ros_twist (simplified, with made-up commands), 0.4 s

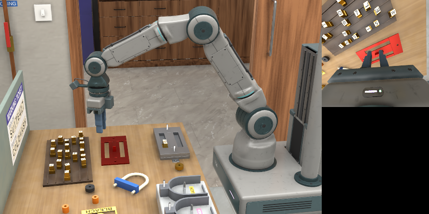R 580 -60 91, -1 0 -100, -36 -93 1, 21. Base. Camera 578 1313 737, -13 -91 -39, -99 14 0

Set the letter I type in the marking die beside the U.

twist: {linear: {x: 0.159, y: -0.016, z: -0.042}, angular: {x: 0.00, y: 0.00, z: 0.82}}
gripper: {position: 0.021}
cmd_vel: {linear: {x: 0.000, y: 0.000}, angular: {z: 0.000}}
